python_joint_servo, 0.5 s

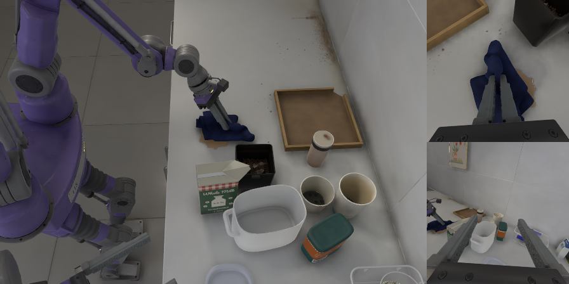R joints 66 4 121 93 98 81, 333 -416 341, 85 52 -7, 52 -85 10, 80. L joints -3 17 137 16 55 148, 479 91 34, 45 -26 -85, -49 -87 0, 8. Torso joints 286. Camera 422 -594 917, 1 57 -82, 100 -4 -1
right.servo_j([1.159, 0.068, 2.106, 1.618, 1.705, 1.405])
right.gripper.move(0.080)
left.servo_j([-0.059, 0.296, 2.399, 0.278, 0.956, 2.578])
left.gripper.move(0.008)
torso.move(0.286)

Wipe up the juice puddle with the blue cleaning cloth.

left.servo_j([-0.148, 0.295, 2.406, 0.215, 0.937, 2.684])
left.gripper.move(0.005)
